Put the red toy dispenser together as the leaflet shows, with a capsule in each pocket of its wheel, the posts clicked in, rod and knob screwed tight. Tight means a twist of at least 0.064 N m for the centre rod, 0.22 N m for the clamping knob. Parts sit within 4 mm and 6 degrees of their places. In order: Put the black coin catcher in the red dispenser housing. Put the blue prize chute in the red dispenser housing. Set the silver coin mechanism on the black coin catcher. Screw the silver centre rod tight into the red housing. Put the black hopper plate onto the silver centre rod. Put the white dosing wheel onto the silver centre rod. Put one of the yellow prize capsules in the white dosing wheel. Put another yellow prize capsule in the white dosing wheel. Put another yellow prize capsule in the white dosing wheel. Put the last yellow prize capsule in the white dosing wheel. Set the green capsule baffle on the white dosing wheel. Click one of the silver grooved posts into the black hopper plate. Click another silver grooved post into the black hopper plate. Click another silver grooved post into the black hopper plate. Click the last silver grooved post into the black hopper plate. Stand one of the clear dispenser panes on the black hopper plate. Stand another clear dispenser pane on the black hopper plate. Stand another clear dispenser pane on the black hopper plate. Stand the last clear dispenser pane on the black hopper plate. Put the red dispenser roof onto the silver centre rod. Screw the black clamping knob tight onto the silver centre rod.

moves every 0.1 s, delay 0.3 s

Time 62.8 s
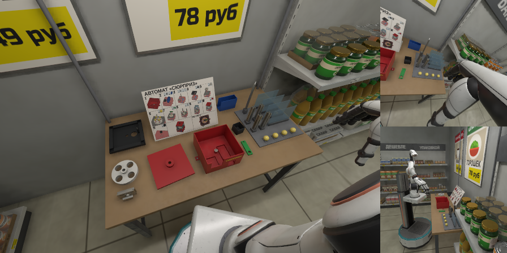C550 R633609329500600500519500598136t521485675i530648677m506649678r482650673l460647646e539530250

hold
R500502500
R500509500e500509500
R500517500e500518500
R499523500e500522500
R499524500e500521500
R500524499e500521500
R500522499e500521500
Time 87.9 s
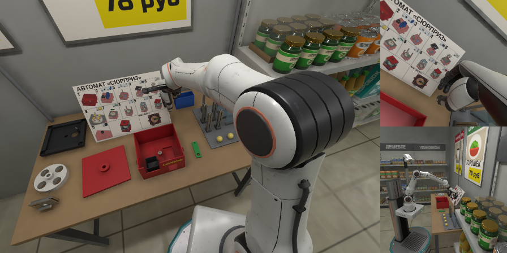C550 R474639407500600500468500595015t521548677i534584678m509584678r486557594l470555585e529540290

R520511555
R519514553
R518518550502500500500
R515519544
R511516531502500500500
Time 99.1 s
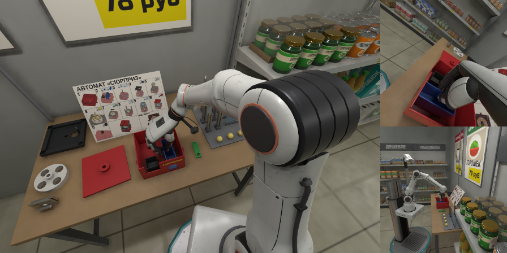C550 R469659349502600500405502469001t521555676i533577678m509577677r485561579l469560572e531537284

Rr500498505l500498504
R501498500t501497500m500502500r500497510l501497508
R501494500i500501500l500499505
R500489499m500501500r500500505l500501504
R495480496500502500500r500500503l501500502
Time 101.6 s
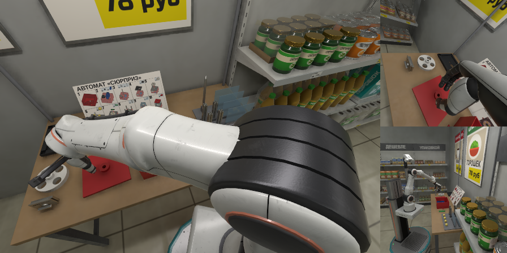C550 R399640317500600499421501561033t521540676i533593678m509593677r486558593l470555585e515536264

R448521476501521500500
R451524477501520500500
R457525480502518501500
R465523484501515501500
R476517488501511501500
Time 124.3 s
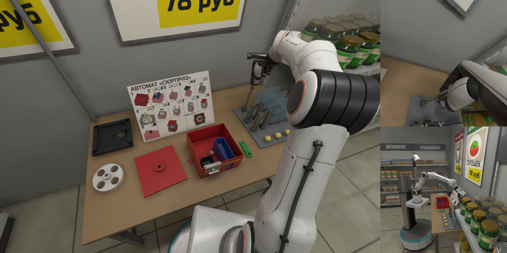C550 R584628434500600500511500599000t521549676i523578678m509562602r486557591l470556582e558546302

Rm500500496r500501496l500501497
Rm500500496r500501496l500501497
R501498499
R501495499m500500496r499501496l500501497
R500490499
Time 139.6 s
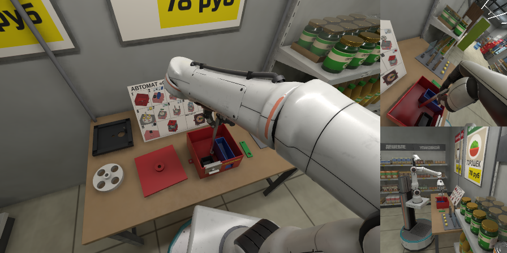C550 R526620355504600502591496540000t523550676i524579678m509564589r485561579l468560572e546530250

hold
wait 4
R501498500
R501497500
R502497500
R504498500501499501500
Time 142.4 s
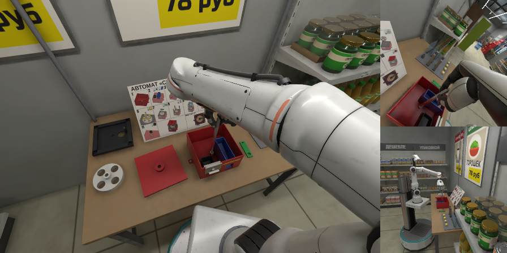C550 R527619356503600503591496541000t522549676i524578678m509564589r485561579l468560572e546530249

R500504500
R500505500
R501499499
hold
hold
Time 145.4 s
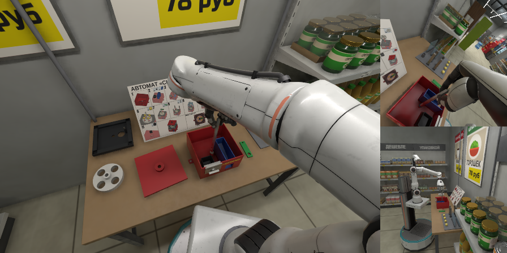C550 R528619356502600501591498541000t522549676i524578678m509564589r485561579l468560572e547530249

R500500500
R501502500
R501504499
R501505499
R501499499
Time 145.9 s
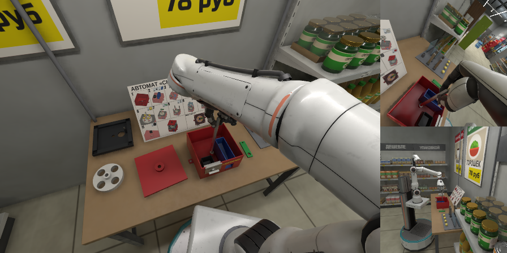C550 R527619356501600501591498540000t522549676i524578678m509564589r485561579l468560572e546530249

hold
hold
Rt502514496
hold
hold
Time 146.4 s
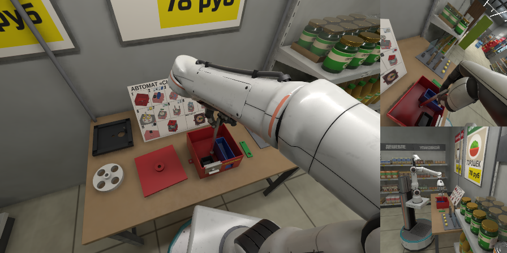C550 R527620356501600501591499540000t522549676i524578678m509564589r485561579l468560572e546530249

hold
R501498500
R500497500
R498497499
R497498499501500500500
R498499499
hold
R501502500
R501504500
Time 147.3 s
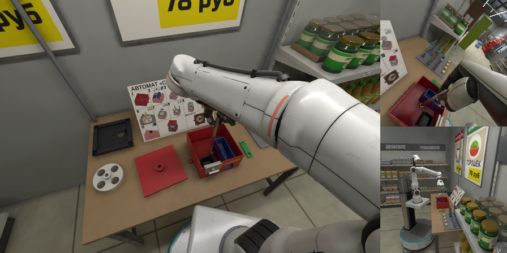C550 R526619356501600502591498540000t522549676i524578678m509564589r485561579l468560572e546530249

R501505499
R501499499
hold
hold
hold
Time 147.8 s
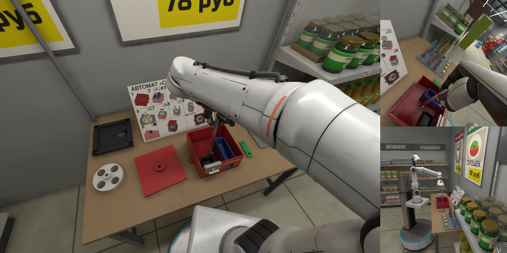C550 R526620356501600502592498540000t522549676i524578678m509564589r485561579l468560572e546530249

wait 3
R500498499
R501497499
R501497499500499500500
R501498499
hold
hold
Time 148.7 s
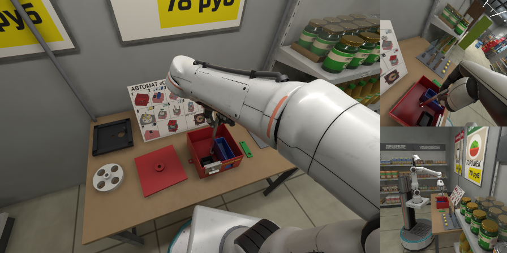C550 R526619356501600502591498540000t522549676i524578678m509564589r485561579l468560572e547530249

R501502499
R501504499
R501505500
R501499499
hold
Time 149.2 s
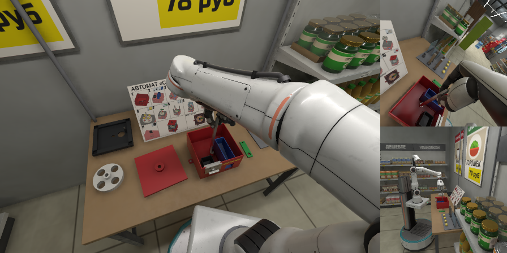C550 R526620355501600501591498541000t522549676i524578678m509564589r485561579l468560572e547530249

hold
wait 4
R501498500
R501497500
R502497500499500500500
hold
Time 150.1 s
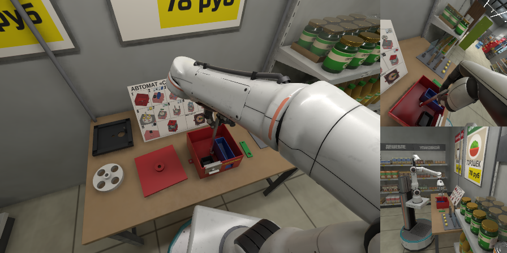C550 R526620355501600501591498541000t522549676i524578678m509564589r485561579l468560572e547530249

R502499500
R502500500
R501502500
R500504499
R500505499
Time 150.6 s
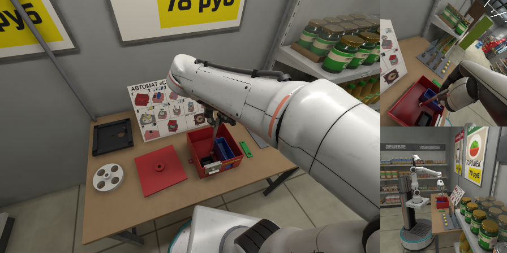C550 R527619356502600500591498541000t522549676i524578678m509564589r485561579l468560572e546530249

R501499499
hold
hold
hold
hold
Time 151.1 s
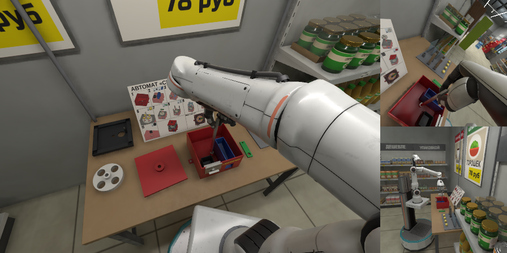C550 R527619356501600501591498541000t522549676i524578678m509564589r485561579l468560572e546530249

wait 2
R501498500
R501497500
R502497500501500500500
R504498499501501499500
hold
R501500500500500500500
R501502500
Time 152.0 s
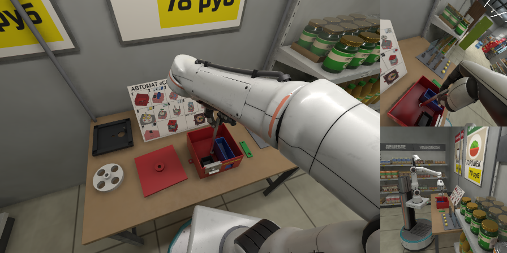C550 R527619356502600501591498541000t522549676i524578678m509564589r485561579l468560572e547530249

R501504500
R501505499
R501505499
R501505499
R500503500
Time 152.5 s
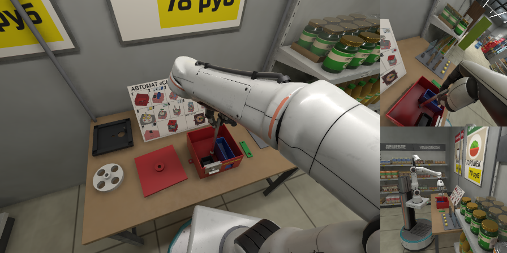C550 R528620356502600501591497541000t522549676i524578678m509564589r485561579l468560572e546530249

R501499500t503515496i501488496
hold
hold
hold
hold
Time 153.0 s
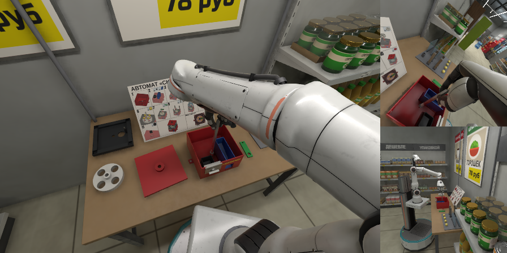C550 R528622356502600501591498541001t522549677i523577678m509564589r485561579l468560572e546530249

hold
R500499499500503501500
R499499499500509502500t503513496i502490496
R499499499500527502500t502512496
R500499499499545501500t502511497i502490496
R499500500499553500500t501510497
R499499501499555500500
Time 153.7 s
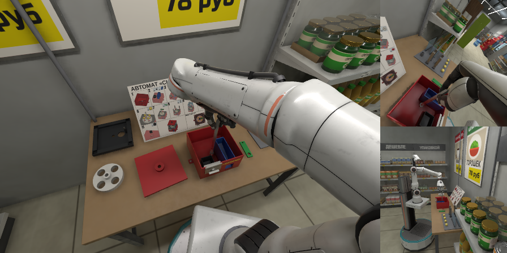C550 R527621355500600501595499530000t523550676i523578678m509564589r485561579l468560572e543530254

R500499500499555501500
R500500500499554501500t503509498
R500499501499554501500t503508498i501490497
R500499501499554501500
R500500501500554502500
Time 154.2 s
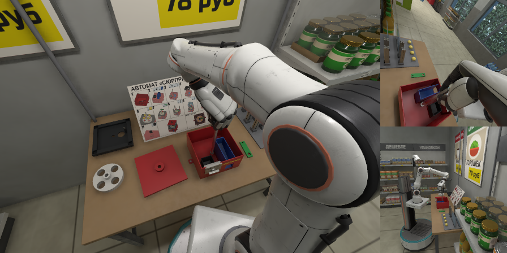C550 R527622355501600502576501435000t522550676i523579678m509564589r485561579l468560572e535535279

R501500501500551502500t501505498i501491497
R501499500500535502500t500502500i500496499
Rt500499500i500501500
R500499500501486501500t500499500i500501500
R500500500501461501500t500498500i500502500
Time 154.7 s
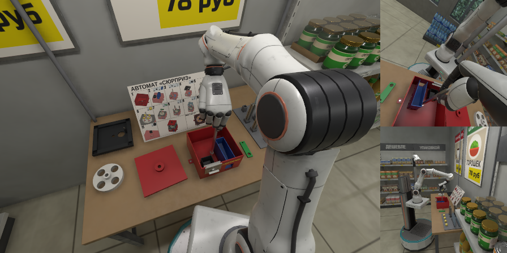C550 R527622355501600500489500401000t522551676i523580679m509564589r485561579l468560572e539537288

R500500499500448500500t500497500i500502500
R501500499500443499500t500496500i500503499
R501499499500442499500t500499500
R501499499500443499500
R501499499501442499500r501500500l499500500
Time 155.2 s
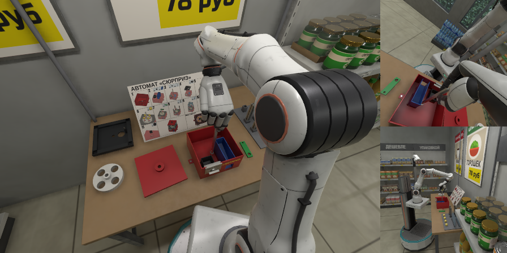C550 R527622355499600501541501409005t522548676i522584679m509564589r485561579l468560572e535536283

R502498499501443499500t499500500i499499500m500498508r501498507l500497506
R502498499501442499500t499504500i500495500m499498517r501496515l501496513
R502499499501443499500l502497511
R501499499501462500500t500504500i501494500r499499507
R500499499501489500500t500499500i501495500m500500502
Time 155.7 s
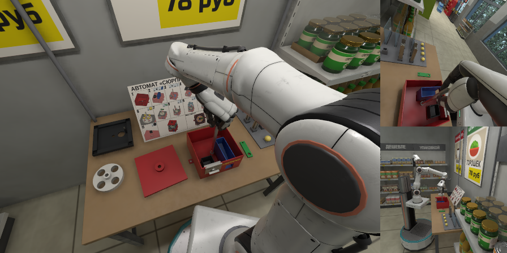C550 R527622355500600500600500494005t521547676i522586678m509562593r486559584l468557576e541530260

R500499500501518500500t500501500i500499500
R500500500501541500500t500505498i500496498m500500499r500501499l501500499
R500500500500552500500t501509498i501492497m500500495r500500496l501501496
R500500500499554500500t502511497i502490496r500500496
R500500500499556501500m500500495r500500496l501501496
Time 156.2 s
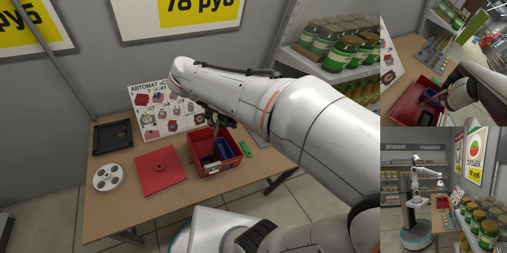C550 R527621355500600501598500518001t521549677i523581679m509562605r486557594l469556585e541530258

R500500500499555501500m500500496r500500496l501501497
R501500501499554501500m500500496r500501496l501501497
R501500501499554501500i501489497m500500496r500501496l500501497
R501500500499554501500t502508498i501489497m500500496r500501496l500501497
R501500500500553501500i502490497
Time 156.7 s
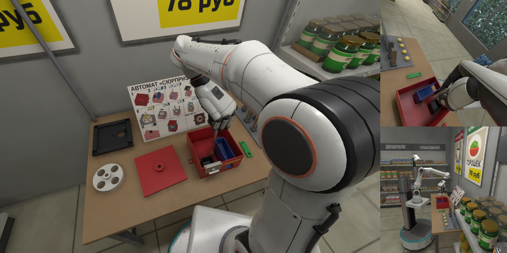C550 R527622355501600502566501425000t521552676i523581678m509562598r486557588l470557579e535535282

R501500500500540502500t501504499i501495498m500500499r500500499
R501499500500521502500t499500500i500501500m500500502r500500502l500499502
R501499500500494501500t500499500
R501500499501467501500t500498500i500501500
R500500499501451501500t500498500i499502500
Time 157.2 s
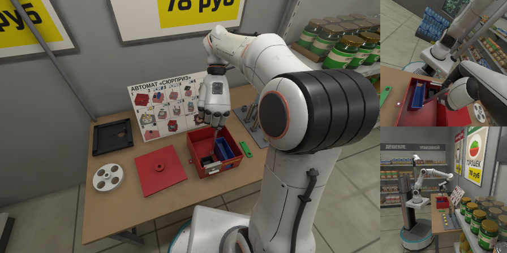C550 R527622355501600500484500401000t521552676i523581678m509563594r486558584l470559575e540537288

R501499499500445500500t500497500i500502500
R501499499500444499500t500498500i500502499
R501499499500442498500
R502499499501442498500
R502498499501443499500
